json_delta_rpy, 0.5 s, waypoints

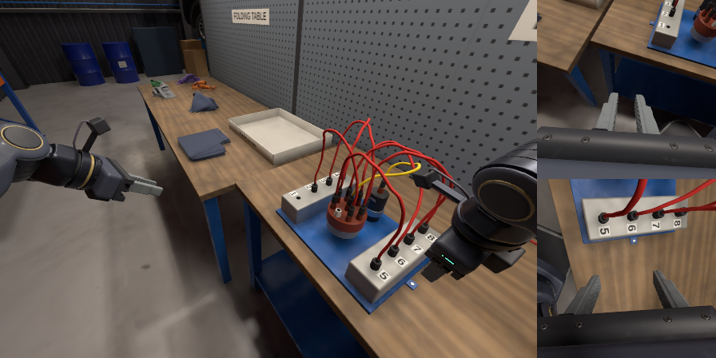R 281 -301 1098, 25 -23 -94, 49 -80 33, 71. L 451 272 1113, 51 -49 -70, -68 -73 1, 23. Base. Camera 58 1 1433, 80 1 -60, 1 -100 0

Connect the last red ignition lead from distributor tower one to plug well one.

{"right": {"position": {"x": 21.2, "y": -125.7, "z": -28.2}, "rotation": {"roll": -12.9, "pitch": 15.6, "yaw": 2.3}}, "left": {"position": {"x": 0.1, "y": 0.1, "z": -0.1}}}
